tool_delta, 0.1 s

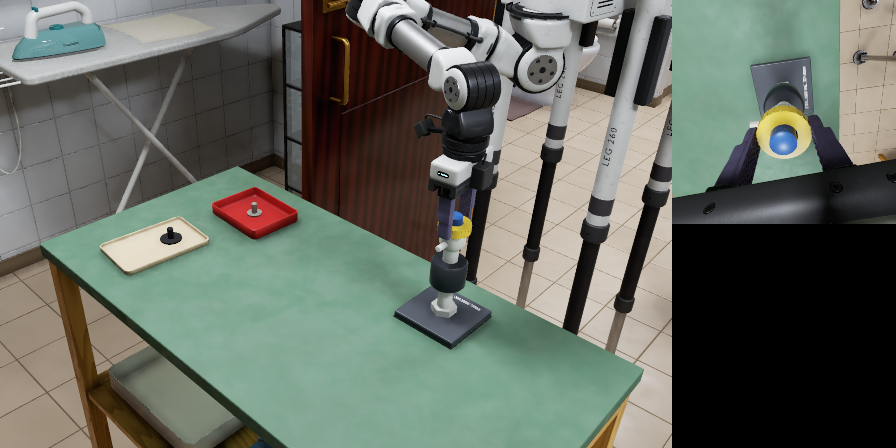R 199 545 919, 0 100 0, 63 0 78, 52. Base. Camera 732, 1 51 86, 100 -2 0

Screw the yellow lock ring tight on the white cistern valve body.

R500500500500500500514
